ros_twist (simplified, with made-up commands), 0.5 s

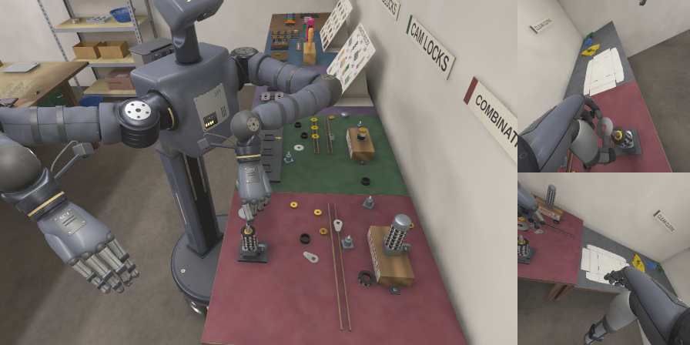R 330 -500 273, 0 0 -100, 100 9 0, 96, tips 15 -12 123, 21 106 124, 4 106 125, -13 107 122, -28 104 102. L 405 -202 169, -6 -7 -100, -77 64 0, 21, tips 17 -22 107, 17 -71 108, 6 -45 63, -10 -42 56, -22 -41 51. Camera 759 -568 753, -48 58 -66, 79 60 -5

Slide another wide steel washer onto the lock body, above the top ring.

right_twist: {linear: {x: 0.000, y: 0.000, z: 0.000}, angular: {x: 0.00, y: 0.00, z: 0.00}}
right_gripper: {position: 0.096}
right_thumb: {thumb_x: 0.000, thumb_y: 0.000, thumb_z: 0.000}
right_index: {index_x: 0.000, index_y: 0.000, index_z: 0.000}
right_middle: {middle_x: 0.000, middle_y: 0.000, middle_z: 0.000}
right_ring: {ring_x: 0.000, ring_y: 0.000, ring_z: 0.000}
right_little: {little_x: 0.000, little_y: 0.000, little_z: 0.000}
left_twist: {linear: {x: -0.001, y: 0.000, z: -0.023}, angular: {x: -0.02, y: 0.02, z: 0.00}}
left_gripper: {position: 0.006}
left_thumb: {thumb_x: 0.000, thumb_y: 0.000, thumb_z: 0.000}
left_index: {index_x: 0.000, index_y: 0.000, index_z: 0.000}
left_middle: {middle_x: 0.000, middle_y: 0.000, middle_z: 0.000}
left_ring: {ring_x: 0.000, ring_y: 0.000, ring_z: 0.000}
left_little: {little_x: 0.000, little_y: 0.000, little_z: 0.000}
